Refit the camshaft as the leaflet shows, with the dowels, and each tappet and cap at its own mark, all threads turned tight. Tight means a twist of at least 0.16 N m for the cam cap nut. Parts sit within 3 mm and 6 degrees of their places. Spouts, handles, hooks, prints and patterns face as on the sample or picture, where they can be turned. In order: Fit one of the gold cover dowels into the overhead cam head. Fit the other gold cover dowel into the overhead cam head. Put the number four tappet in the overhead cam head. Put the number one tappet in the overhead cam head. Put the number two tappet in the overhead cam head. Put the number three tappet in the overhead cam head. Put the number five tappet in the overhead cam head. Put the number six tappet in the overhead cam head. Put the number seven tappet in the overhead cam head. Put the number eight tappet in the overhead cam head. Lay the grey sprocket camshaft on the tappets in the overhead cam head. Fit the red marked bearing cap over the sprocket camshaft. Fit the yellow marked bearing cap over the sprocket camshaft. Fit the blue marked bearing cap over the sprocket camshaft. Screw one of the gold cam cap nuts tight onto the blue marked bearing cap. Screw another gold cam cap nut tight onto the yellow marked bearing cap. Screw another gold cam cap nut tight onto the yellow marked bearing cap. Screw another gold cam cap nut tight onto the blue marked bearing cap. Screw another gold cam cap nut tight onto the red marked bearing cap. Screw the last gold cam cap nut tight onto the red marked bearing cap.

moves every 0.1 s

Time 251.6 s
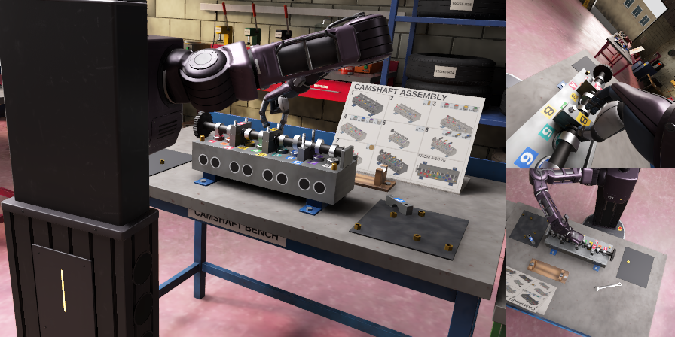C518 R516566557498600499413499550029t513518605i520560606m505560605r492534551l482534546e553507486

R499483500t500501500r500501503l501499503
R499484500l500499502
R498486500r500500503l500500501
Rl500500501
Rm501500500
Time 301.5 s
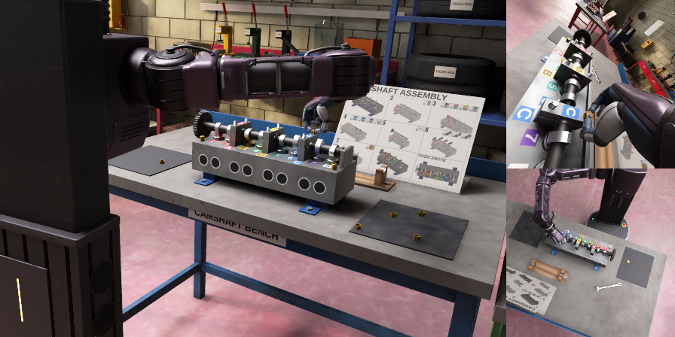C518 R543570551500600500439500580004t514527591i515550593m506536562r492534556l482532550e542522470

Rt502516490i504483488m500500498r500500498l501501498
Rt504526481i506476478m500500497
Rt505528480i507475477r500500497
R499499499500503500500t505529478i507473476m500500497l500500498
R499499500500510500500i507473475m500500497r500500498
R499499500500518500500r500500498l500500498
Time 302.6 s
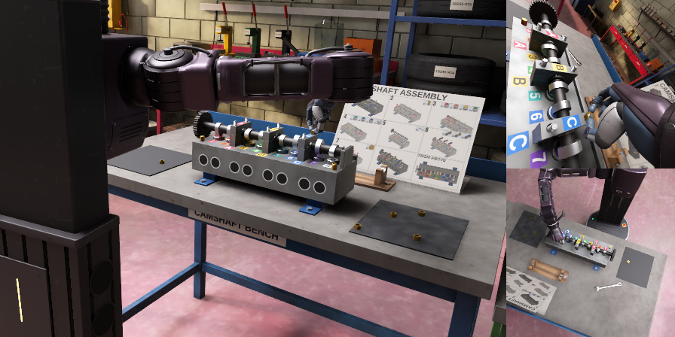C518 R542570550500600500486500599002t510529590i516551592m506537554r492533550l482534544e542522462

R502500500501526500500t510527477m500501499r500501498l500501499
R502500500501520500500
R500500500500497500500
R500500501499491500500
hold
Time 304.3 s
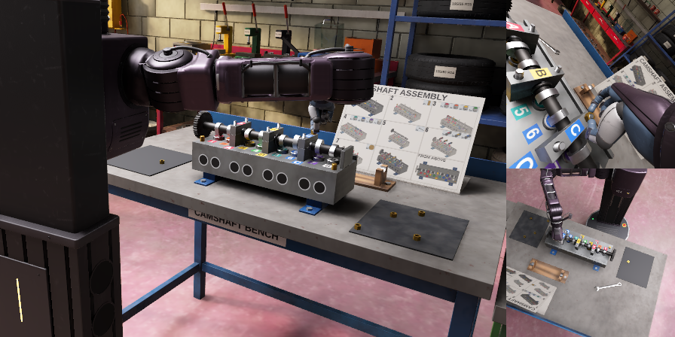C518 R542570550500600501517500599002t508529590i516551593m506538553r491536547l482536542e542523460

hold
hold
hold
R499500500500500500500
hold
hold
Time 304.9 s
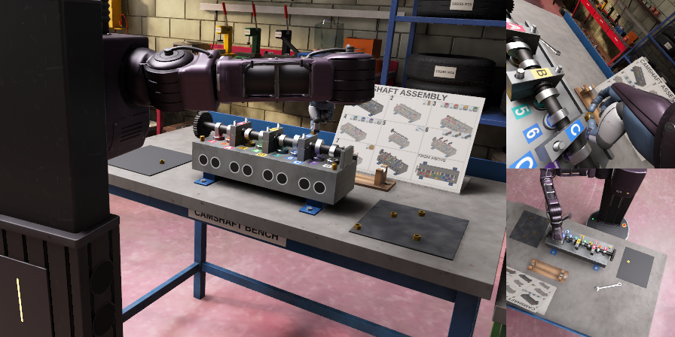C518 R542570550499600501515499599002t508529590i516551593m506538553r491536547l482536542e542523460

hold
R500500500499502499500t512523482i504475480
R502500500499503499500t505509495i501490495
Rt500499500i500501500
Rt500497500i500504500
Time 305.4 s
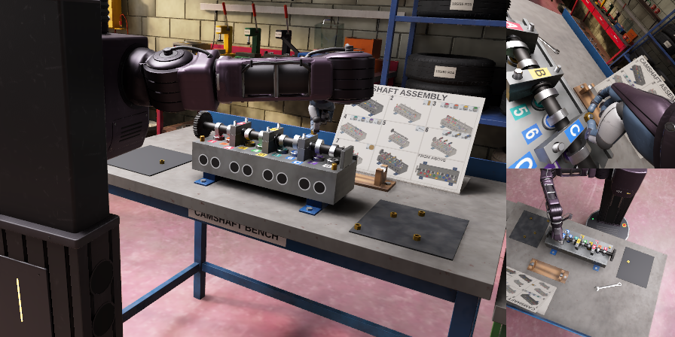C518 R542570550500600500517500598003t508528590i517551593m506538553r491536547l482536542e542522460

Rt500495500i499506500
R500499500t502486500i499513499m500499504r500499504l500499503
R498497500t504490501i498509499m500500505r500499503l500499502
R498495500500499500500t504494500i498505499m500500505r500498506l500499504
R498491500500492500500t503500500i498500500m500500505r500500503l501498503
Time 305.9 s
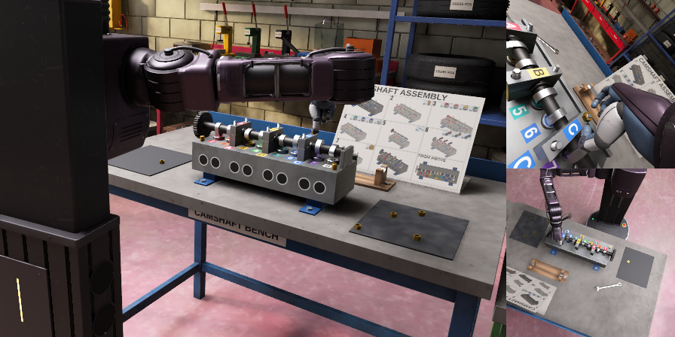C518 R543569550500600500516500599020t512517591i514562592m506537558r491534552l481534546e542522460

R499486500500486500500m500500504r500500503l501498503
R500478499500489500500t502501500m500500503r500500502l501499503
R504474496
R517480486500502500500r500500502
R533493475500505500500m500500501r500500501l500500501
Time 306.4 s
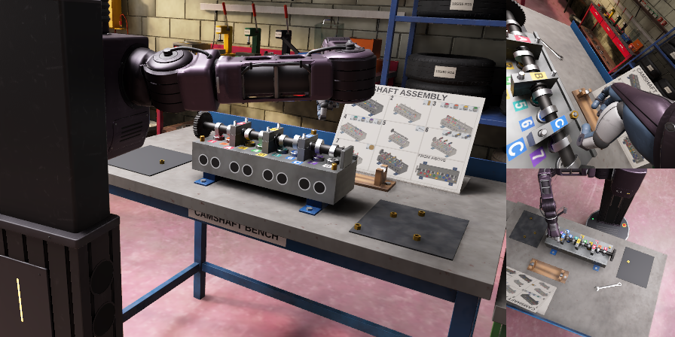C518 R547559547500600500506500600018t514518591i514561592m506537562r491534555l482533549e541521458

R544511466500507500500
R548525463500507500500
R548534463500508500500
R547538464500508499500
R545540465500508499500
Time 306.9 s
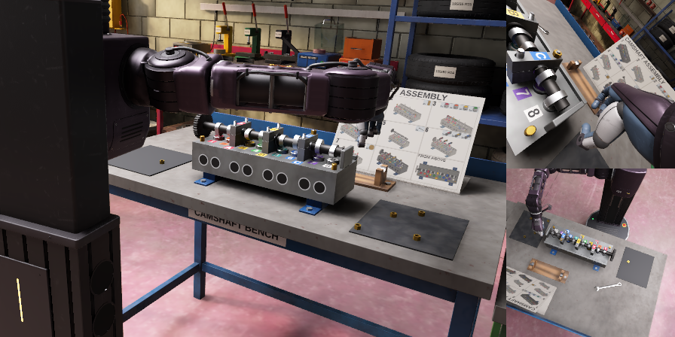C518 R571574529500600500519500598018t514518591i514561592m506537562r491534555l482533550e540528446

R544542466500508499500
R541544469500508500500
R537546472499507500500
R528545480499506499500
R518541487500505499500
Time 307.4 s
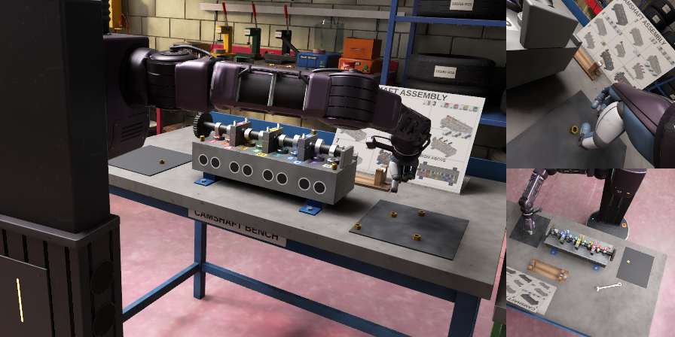C518 R589596515499600500530500595018t514518591i514561592m506537562r491534555l482533550e540531447

R509532493
R502523497
R499512499
hold
hold
R499499501
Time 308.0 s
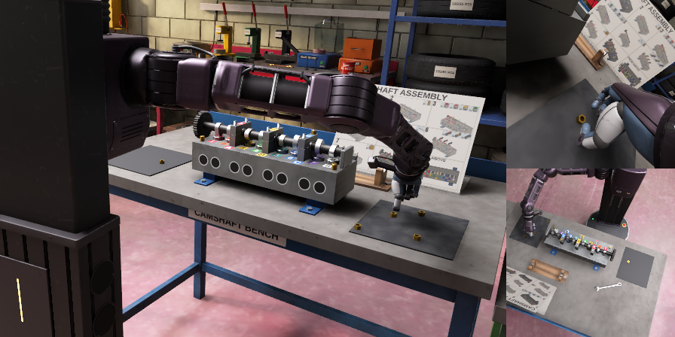C518 R590604514500600500532500595018t514518591i514561592m506537562r491534555l482533550e540533450

hold
hold
R498499500
hold
hold
R498505500500501500500t501505500i501495500
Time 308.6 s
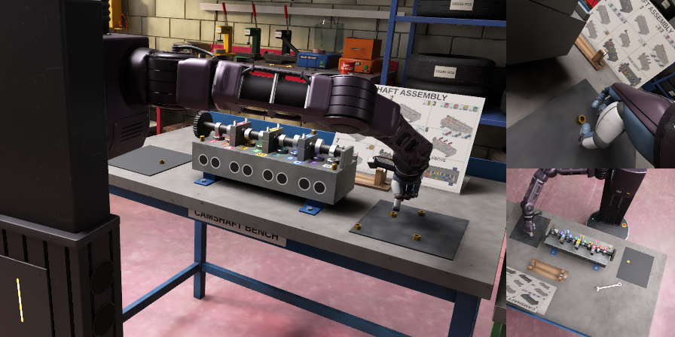C518 R590604514500600500532500595018t514518591i514561592m506537562r491534555l482533550e540533450

R498511500500502500500
R498514501t500504500i501495500
R499512501i501495500
R499508501500501499500t500501500i501495500
R499505500t500501500i500495500
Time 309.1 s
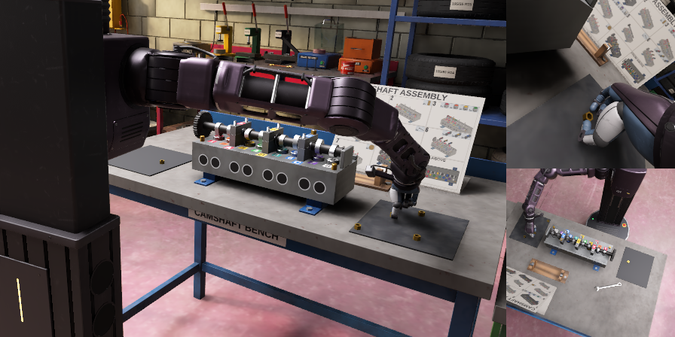C518 R591610514500600500534500594010t514523591i515554592m506537562r491534555l482533550e541534453

Rt500503500i500495500
Rt500503500i500495500
Rt500504500
Rt500499499i500499499
Rt500502498i500497498m500500499
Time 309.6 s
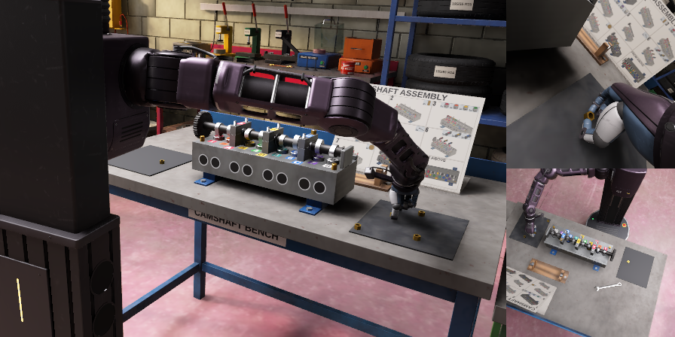C518 R590611514500600500534500594005t514526591i515549592m506537562r491534555l482533550e541534453

Rt500504497i501495497m500500497r500500498l500500498
Rt501507497i501494497l501500498
Rm500500497r500500498
Rt501507498i501493497m500500497r500500498l501501498
R498498501r500500498
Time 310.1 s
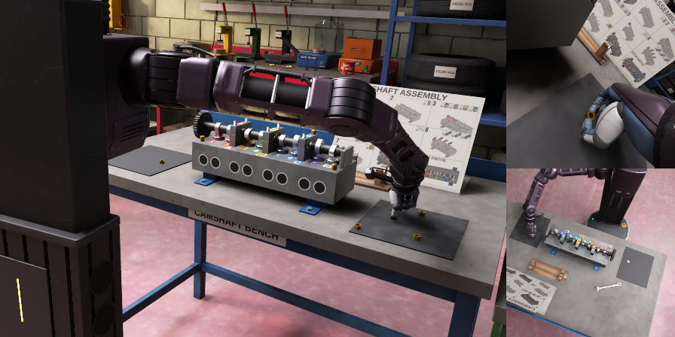C518 R590611514500600500534500594004t515526590i515549591m506537559r491534553l482533548e541534453

Rm500500497r500500498l500500498
Rr500500498l500500498
R498499500
Rm500500498r500500498l500500498
hold
R498497500m500500498r500501498l500501498
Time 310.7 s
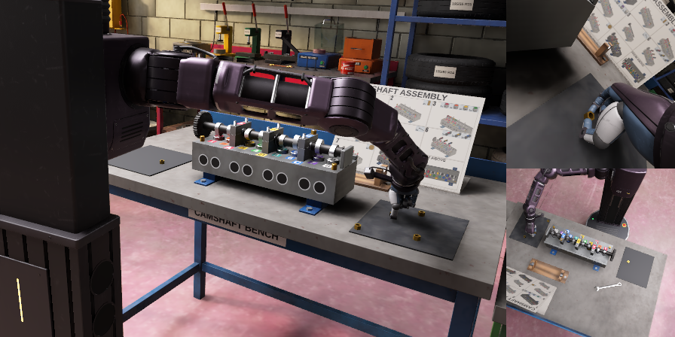C518 R590611514500600500534500594004t515526590i515548592m506537555r492534549l482533544e541534453

R498493500
R499485500500499500500
R499476500500498500500
R497464502500493500500m500501499r500501499l500501500
R494452503500486500500
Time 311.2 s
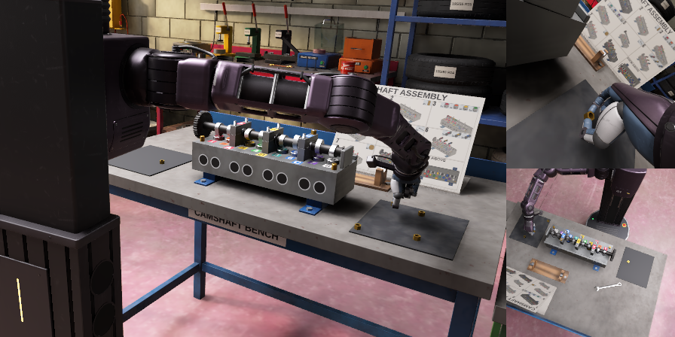C518 R590602514500600500531500595004t515526590i515548592m506537553r492535548l482535543e540532449

R487444509500478500500
R477440515500472500500
R465445523499469501500
R456452530499468501500
R449462536500468500500
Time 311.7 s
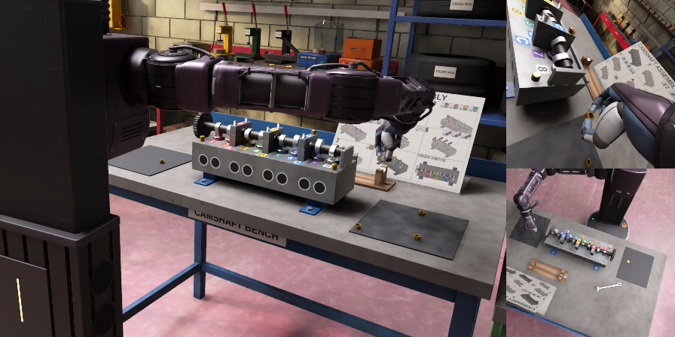C518 R578575522500600500486500599005t515526590i515548592m506538553r492536547l482535543e540528450

R446471538500468500500e503490525
R443478539500468501500e503489531
R441481541500468501500e502489535
R441485541500468500500e500490539
R440486541500468500500e498489545
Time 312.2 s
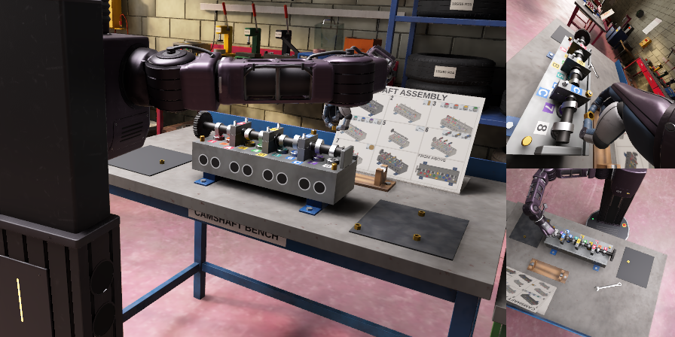C518 R551564542501600500436500577005t515526590i515548592m506538553r492536547l482535543e542523465

R441488540500469501500
R441490540500469501500
R446496536500473501500e488489549
R454502531500480500500e488492543
R467508521500488500500e491498528
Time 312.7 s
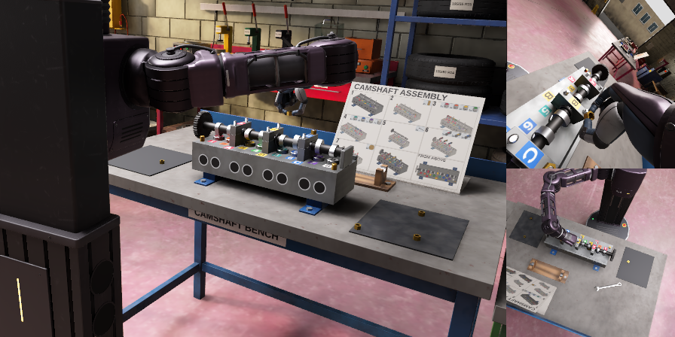C518 R524561561500600500408500539005t515526590i515548592m506538553r492536547l482535543e538518489

R482514511e496506514
R493514504501498500500e499506504
Re500504501
R498502499
hold
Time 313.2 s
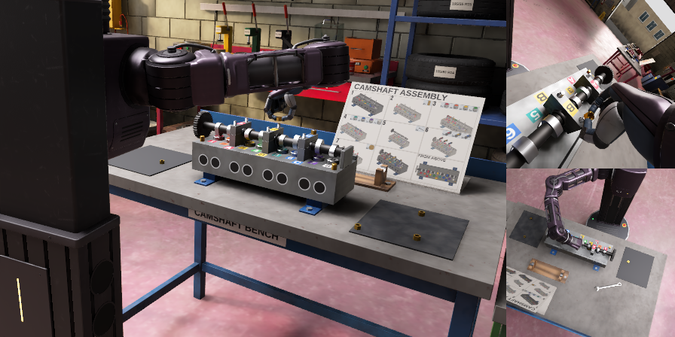C518 R520566564500600500406500534005t515526590i515548592m506538553r492536547l482535543e536520493

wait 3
R499500499
hold
R499500499
hold
hold
R499502500
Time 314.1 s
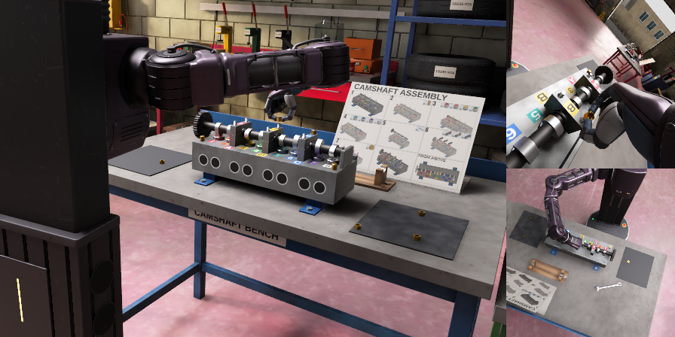C518 R520566564500600500406500534005t515526590i515548592m506538553r492536547l482535543e537520493

R499504501
R499505501
R499503500
R499503499
R499503499
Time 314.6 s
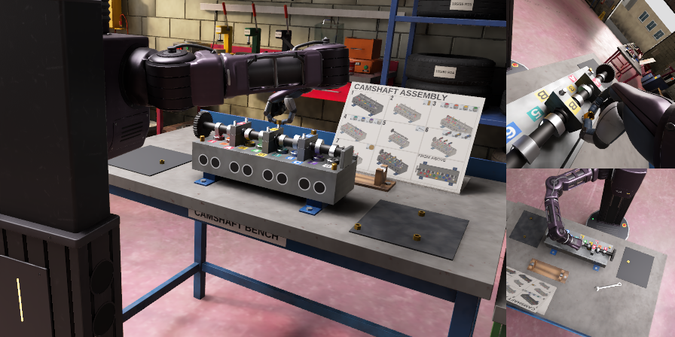C518 R520568564500600500406500534005t515526590i515548592m506538553r492536547l482535543e536521493

R499503499
hold
R499501499
Ri502492495
hold
hold
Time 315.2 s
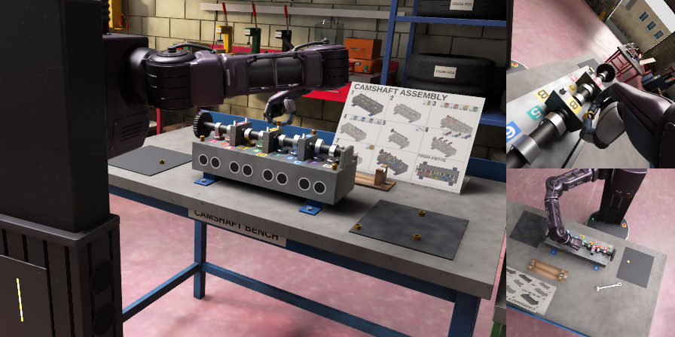C518 R520569564500600500406500534004t515526591i516548592m506538553r492536547l482535543e537522493

R499500499500504500500t501509496i502489494
R499499499500509500500t501511495i502488493
R500499499500520500500
R500499499499530500500e507494476
R501499499500541500500
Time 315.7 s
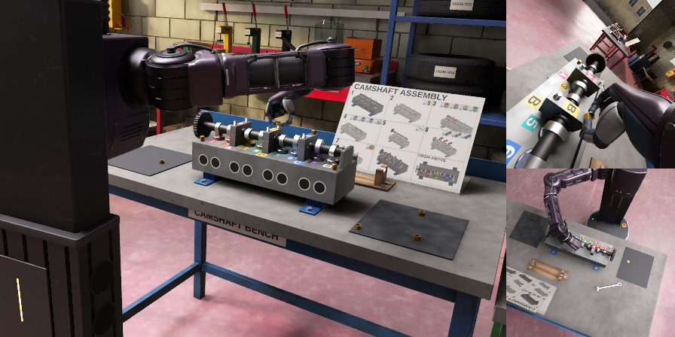C518 R520569564500600500417500556004t515526591i515548592m506538553r492536547l482535543e538521488

R501499498500547499500e506486469
R501500498500550500500
R500500498500549500500
R500499498501544500500
R499499498501538500500
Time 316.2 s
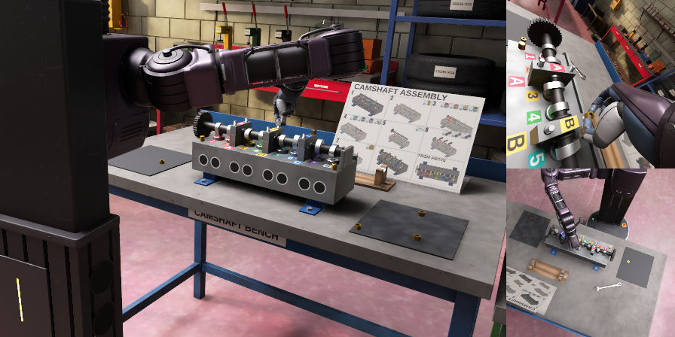C518 R521569564501600499482501598004t515526591i515549592m506538553r492536547l482535543e540514477

R499499498501525500500
hold
R499499499
hold
hold
R499497498t500506497i501493496
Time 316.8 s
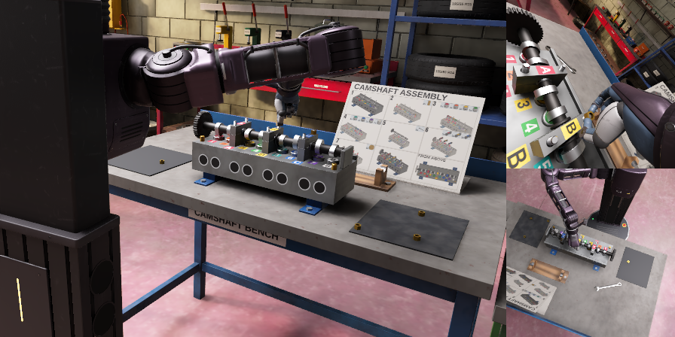C518 R521569564500600500503500600004t515526591i515549592m506538553r492536547l482535543e539513477

R498496498500497500500t500501500i500499500e500497497
R498496498500482500500t500498500i500502500e501502497
R498497499500466500500t500495500i500504500e503514498
R499498498500465500500t500494501i500504499
R501499494501480500500t500498500i500502499
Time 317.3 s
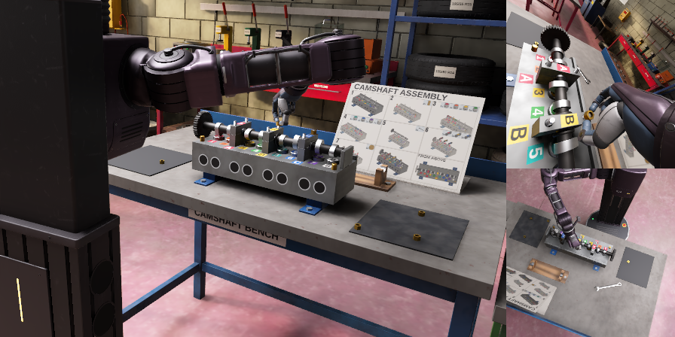C518 R521568563500600499470501596010t515523591i515553593m506538553r492536547l482535543e540516477

R505499492e503510491
R512499493500499500500e502507493
R511500502e500504503
R501500517i500495498e497499518
R490500520i500496498
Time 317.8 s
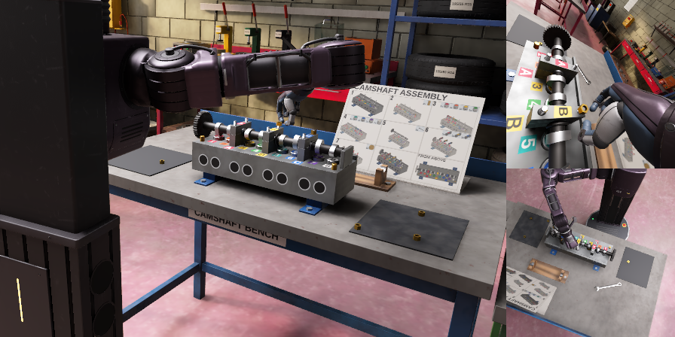C518 R524568565499600500464500593011t515523591i515554592m506538553r492536547l482535543e540518477

R484500509i500501500m500499504r500499503l500500502
R482500497m500500505l500498504
R479499495t502501500m500500505
R481499491t506501500m500499504r500500502
R490500481t509502499l501500501
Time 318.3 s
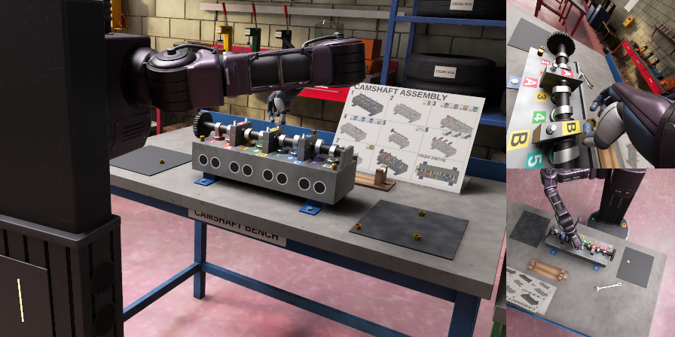C518 R517568564500600500464500593011t514522591i515555592m506537559r492535551l481533547e540517479

R504500481t506503498r500500502l501500501
R515500491t501501500m500500501
R518500502t499500500m499500502r500500502l500499502
R519500504t498500500l500500501
R517501509t498500500r500500502l500500501
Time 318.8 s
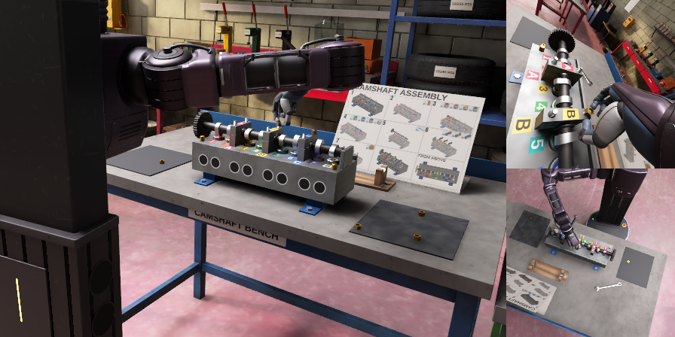C518 R523568562500600500464500593011t515524590i514559593m505536561r492535553l482533549e541519475

R505501518i500495498m500500501l500500501e496494519
R490500519r500499501e495492522
R483499508i500499500e498496508
R481499497r500499501e500498499
R479499495e500498499
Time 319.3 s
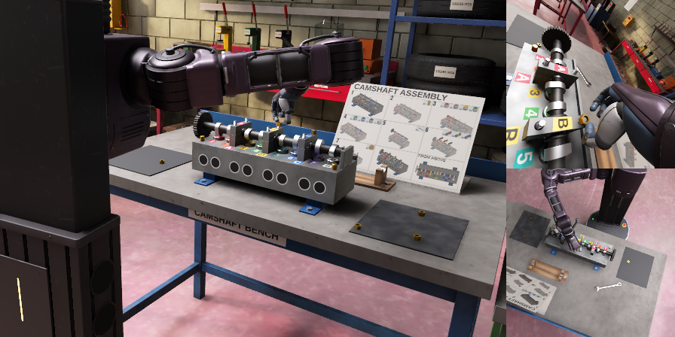C518 R521569566500600500465500594010t508523591i515555592m505536562r492534555l482533549e540517480

R481499490t506501500
R490500481t510502499
R503500482t508503498
R514500492t502501499
R518500501t499500500
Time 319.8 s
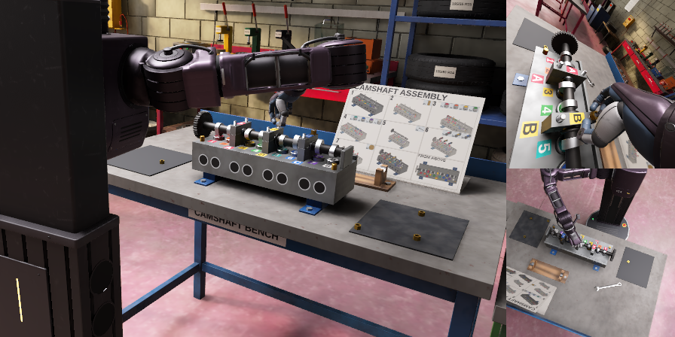C518 R519568560500600500464500593009t517524590i515555592m505536562r492534555l482533549e541518474

R520500503
R518501509i499498499
R505502518t499500500i500495498
R490500519
R482499508i500499500
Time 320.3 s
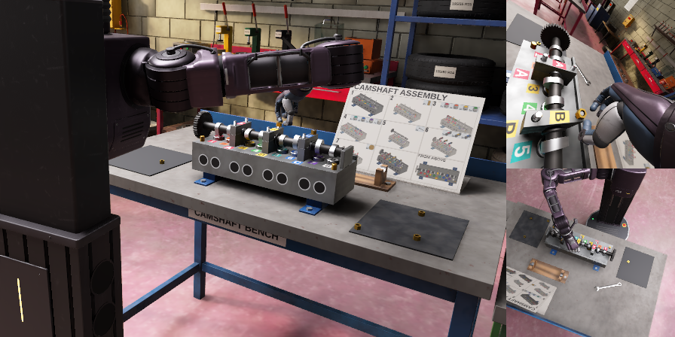C518 R523569567500600500464500593009t514523590i515555591m505536562r492534555l482533549e540518480

R481499498
R479499495e499494500
R481499491t506501500
R490500481t509502500
R503500481t507503498
